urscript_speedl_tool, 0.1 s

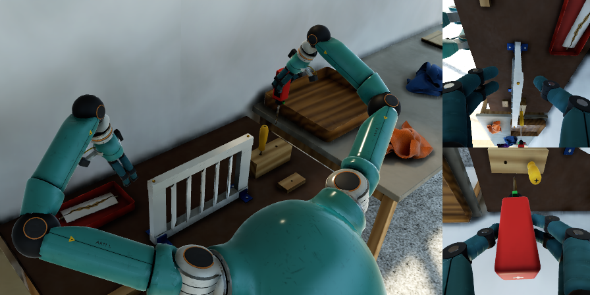R 260 823 1484, -31 90 30, -71 -1 -71, 36, tips 0 -26 144, 12 26 146, -12 26 146. L -214 838 996, 23 95 21, -65 -1 76, 48, tips 0 33 145, 12 -32 146, -12 -32 146. Base. Camera 1935, 3 60 80, 100 -6 0

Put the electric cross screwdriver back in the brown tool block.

speedl(in_tool([0.082, -0.069, 0.198, 0.07, -0.02, 0.17]), a=5) # right
rq_move(213) # right
set_thumb([0.000, 0.000, 0.000]) # right
set_index([0.000, 0.000, 0.000]) # right
set_middle([0.000, 0.000, 0.000]) # right
speedl(in_tool([0.000, 0.000, 0.000, 0.00, 0.00, 0.00]), a=5) # left
rq_move(157) # left
set_thumb([0.000, 0.000, 0.000]) # left
set_index([0.000, 0.000, 0.000]) # left
set_middle([0.000, 0.000, 0.000]) # left
set_base([0.000, 0.000, 0.00])
